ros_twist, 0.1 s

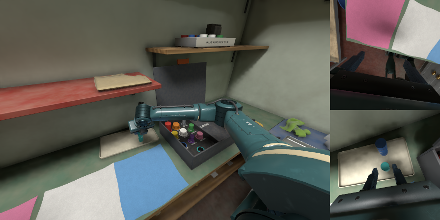R 587 -207 87, 56 -8 -82, -13 -99 0, 41. L 330 269 210, 0 0 -100, 0 -100 0, 110. Base. Head -33 30. Camera 105 -49 496, 73 -47 -50, -55 -84 0

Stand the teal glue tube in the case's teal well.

right_twist: {linear: {x: 0.027, y: -0.005, z: -0.048}, angular: {x: 0.00, y: 0.00, z: 0.00}}
right_gripper: {position: 0.041}
left_twist: {linear: {x: 0.000, y: 0.000, z: 0.000}, angular: {x: 0.00, y: 0.00, z: 0.00}}
left_gripper: {position: 0.110}
cmd_vel: {linear: {x: 0.000, y: 0.000}, angular: {z: 0.00}}
head: {pan: 0.00, tilt: 0.00}
